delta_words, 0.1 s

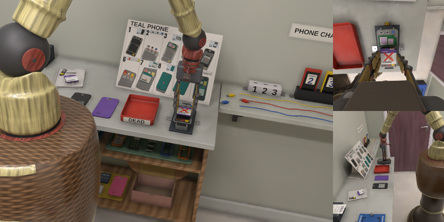R 141 755 1236, 0 100 1, 99 0 -17, 51. Base. Camera 831, 5 53 84, 100 -9 0

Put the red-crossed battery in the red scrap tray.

R up 2 away 1 tipaway 0 close 8 B500500500
